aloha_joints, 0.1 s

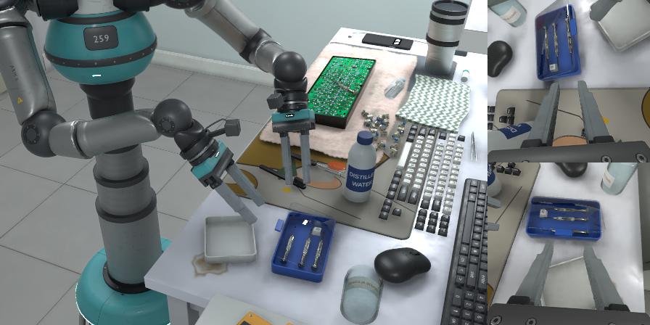R joints 37 -5 -58 88 -155 68 9, 416 226 86, 37 56 -74, 83 -56 -1, 44. L joints -28 39 27 128 -130 69 -33, 339 342 79, 60 -10 -79, -52 -80 -30, 26. Torso joints 282. Camera 1176 -11 741, -79 23 -57, 27 96 0
[-0.496, 0.677, 0.473, 2.226, -2.275, 1.201, -0.571, 0.33, 0.653, -0.081, -1.017, 1.528, -2.704, 1.189, 0.153, 0.55, 0.282]

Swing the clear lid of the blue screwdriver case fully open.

[-0.495, 0.677, 0.474, 2.225, -2.273, 1.201, -0.572, 0.33, 0.653, -0.078, -1.019, 1.531, -2.706, 1.190, 0.152, 0.55, 0.282]
